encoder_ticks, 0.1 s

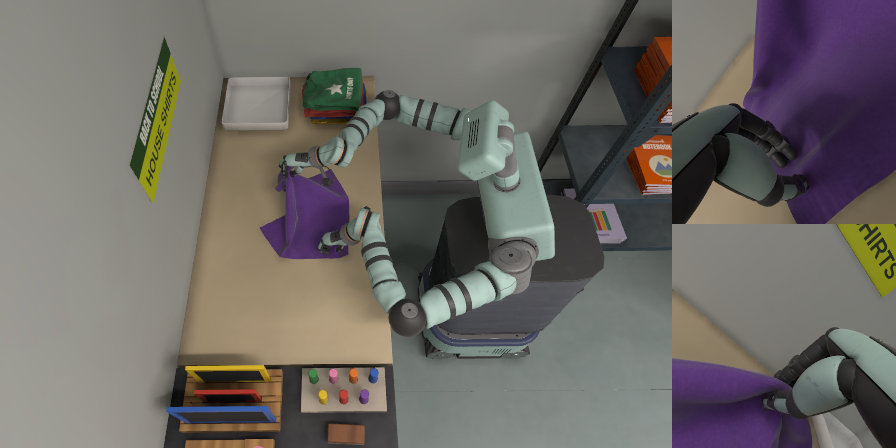R joints 101 49 -59 90 60 -95 100, 742 -123 934, 42 -6 -91, 89 -14 42, 0, tips 12 30 105, 17 41 105, 4 42 106. L joints 102 53 -73 109 83 -95 108, 601 74 812, 0 0 -100, -100 4 0, 17, tips 12 -24 104, 17 -53 105, 3 -55 105. Torso joints 91. Base. Camera 575 776 2129, 1 -52 -86, -100 0 -1
3194,2605,1373,3070,2728,965,3184,0,12,30,105,17,41,105,4,42,106,3203,2654,1215,3285,2998,964,3282,17,12,-24,104,17,-53,105,3,-55,105,91,0,0,2048

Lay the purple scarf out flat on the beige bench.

3178,2606,1364,3069,2655,1022,3172,0,15,56,94,16,27,98,4,34,102,3202,2647,1216,3264,2994,971,3270,18,13,-24,104,18,-54,105,3,-55,105,91,0,0,2048
